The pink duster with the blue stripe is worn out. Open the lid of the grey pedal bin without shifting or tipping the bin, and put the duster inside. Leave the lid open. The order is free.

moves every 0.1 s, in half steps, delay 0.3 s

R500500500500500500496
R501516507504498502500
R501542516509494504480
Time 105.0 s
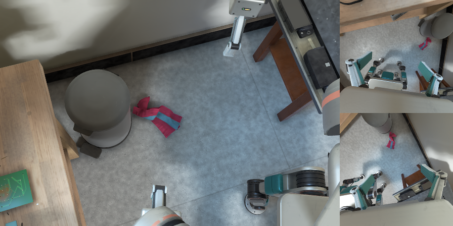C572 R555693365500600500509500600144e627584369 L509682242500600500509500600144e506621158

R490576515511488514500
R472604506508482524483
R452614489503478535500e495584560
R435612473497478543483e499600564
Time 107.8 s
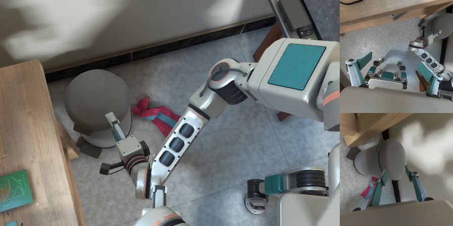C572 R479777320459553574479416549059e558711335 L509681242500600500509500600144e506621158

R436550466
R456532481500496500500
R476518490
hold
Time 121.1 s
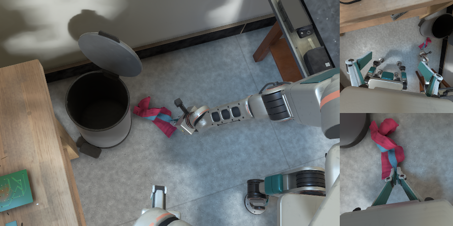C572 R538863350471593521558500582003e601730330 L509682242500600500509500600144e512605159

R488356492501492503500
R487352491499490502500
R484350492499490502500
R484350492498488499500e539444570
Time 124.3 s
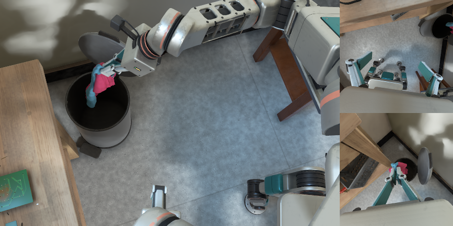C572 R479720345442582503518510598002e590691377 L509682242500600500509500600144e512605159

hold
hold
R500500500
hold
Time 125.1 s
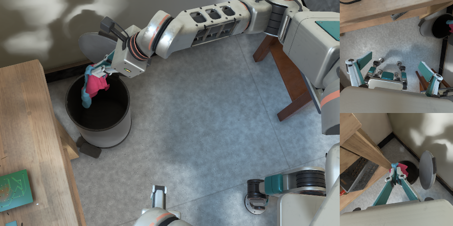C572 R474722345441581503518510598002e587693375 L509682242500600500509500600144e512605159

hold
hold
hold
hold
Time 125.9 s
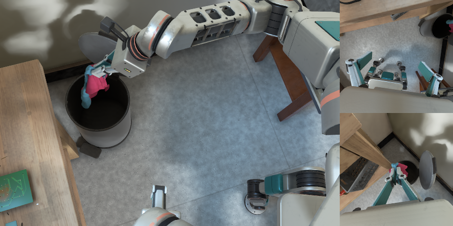C572 R474722345441581503518510598002e587693375 L509682242500600500509500600144e512605159

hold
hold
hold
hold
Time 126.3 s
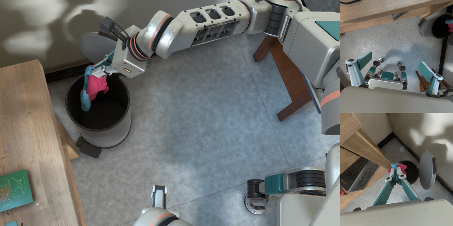C572 R474722345441581503518510598002e587693375 L509682242500600500509500600144e512605159

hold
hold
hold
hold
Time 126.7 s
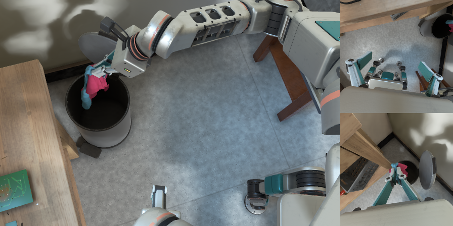C572 R474722345441581503518509598002e587693375 L509682242500600500509500600144e512605159

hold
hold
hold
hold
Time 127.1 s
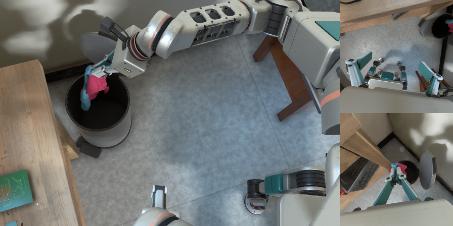C572 R474722345441581503518509598002e587693375 L509682242500600500509500600144e512605159

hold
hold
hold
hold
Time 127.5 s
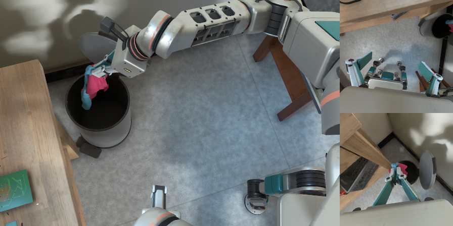C572 R474722345441581503518509598002e587693375 L509682242500600500509500600144e512605159

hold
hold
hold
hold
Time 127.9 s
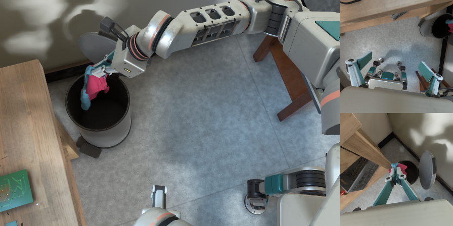C572 R474722345441581503518509598002e587693375 L509682242500600500509500600144e512605159

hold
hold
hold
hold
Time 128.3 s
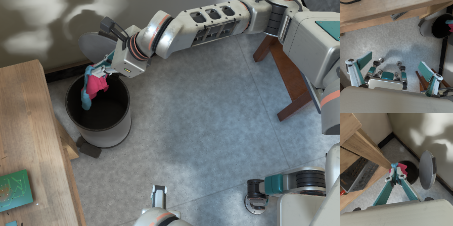C572 R474722345441581503518509598002e587693375 L509682242500600500509500600144e512605159

R495526502
R487554505500502496500
R479592507500504491500
R474618507499506488500
R474634507499508484500
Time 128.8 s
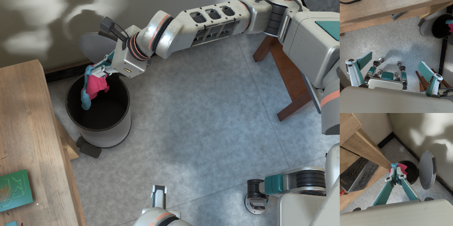C572 R474722345441581503518509598002e587693375 L509682242500600500509500600144e512605159

R476642508500508482500
R479646507500510478500
R482646505500510478500
R485646504500510478500
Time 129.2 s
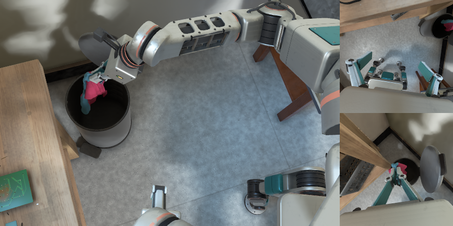C572 R470738347446584504521509597002e584699369 L509682242500600500509500600144e512605159

R489646504500510478500
R494646504500510478500
R498646504500510478500
R501648503501510480500
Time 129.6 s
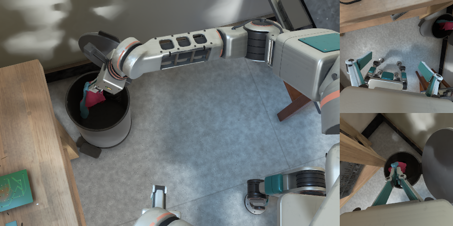C572 R467761348457590506527507596002e578705361 L509682242500600500509500600144e512605159

R504648502501508485500
R508646502501506489500
R511646501
R513644500
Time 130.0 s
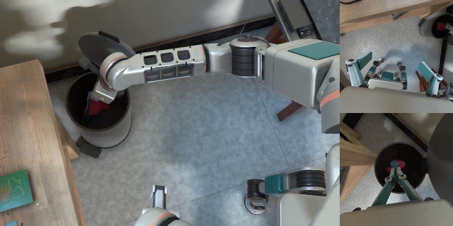C572 R466784348469595507533503594002e570710351 L509682242500600500509500600144e512605159

R516638499
R516618499
R513592500
R509558500
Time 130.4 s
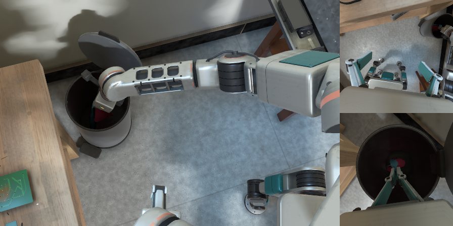C572 R468807348474596508535502594002e562712340 L509682242500600500509500600144e512605159

hold
hold
hold
hold
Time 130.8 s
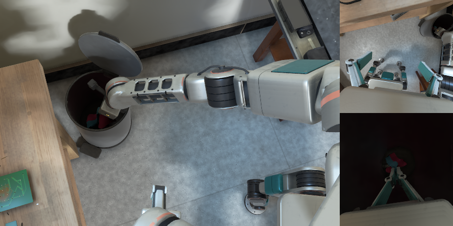C572 R470823348474596508535502594002e554711330 L509682242500600500509500600144e512605159

R500500500
hold
R500500500500500500540
R500500500500500500540
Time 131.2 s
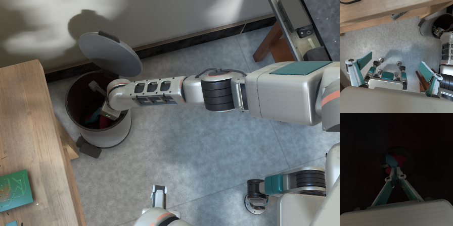C572 R470825348474596508535502594002e553710329 L509682242500600500509500600144e512605159

R500500500500500500540
R500500500500500500540
R500500500500500500519
hold
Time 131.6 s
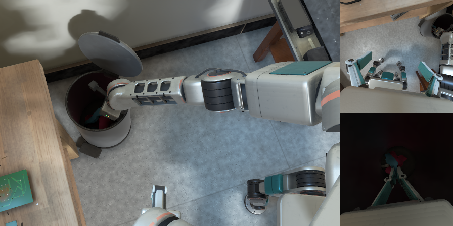C572 R470825348474596508535502594012e553710329 L509682242500600500509500600144e512605159

R497490501
R490470502
R482440505
R475410505499500502500
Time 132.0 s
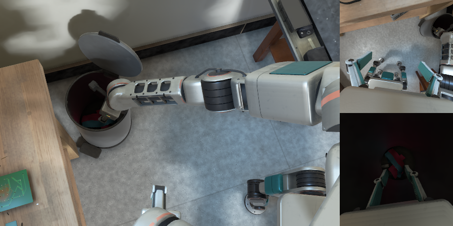C572 R470825348474596508535502594055e553710329 L509682242500600500509500600144e512605159

R471388505501498503500e544500569
R472376506500498504500e540492569
R473370505500498504500
R476368504500498504500
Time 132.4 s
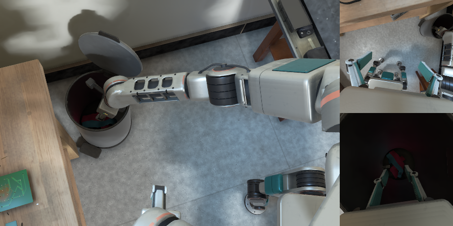C572 R468818349474596508535502594055e557711334 L509682242500600500509500600144e512605159

R479366503500498504500
R482368505
R487380503499498502500
R490400502499498502500
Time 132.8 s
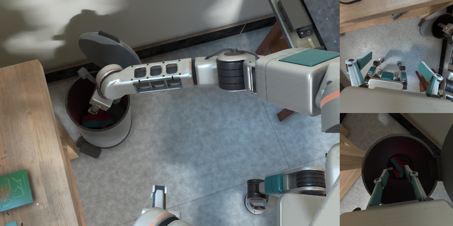C572 R464798349471595509534502594055e563710344 L509682242500600500509500600144e512605159

R495428502
hold
R497480501
hold
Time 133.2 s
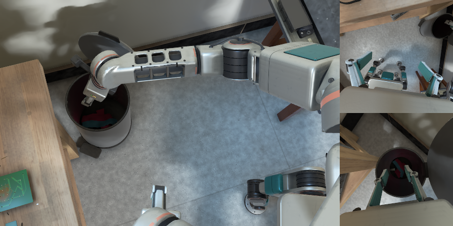C572 R461779350469595508533503594055e565707350 L509682242500600500509500600144e512605159

hold
hold
hold
hold
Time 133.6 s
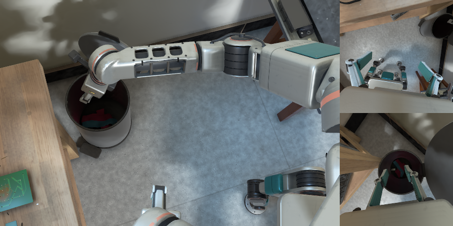C572 R461773350469595508533503594055e565706351 L509682242500600500509500600144e512605159

hold
hold
hold
hold
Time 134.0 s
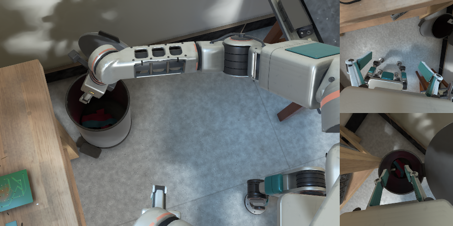C572 R461773350469595508533503594055e565706351 L509682242500600500509500600144e512605159

hold
hold
hold
hold
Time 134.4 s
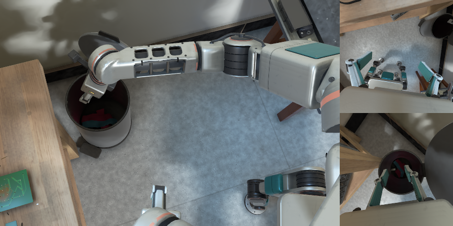C572 R461773350469595508533503594055e565706351 L509682242500600500509500600144e512605159

done
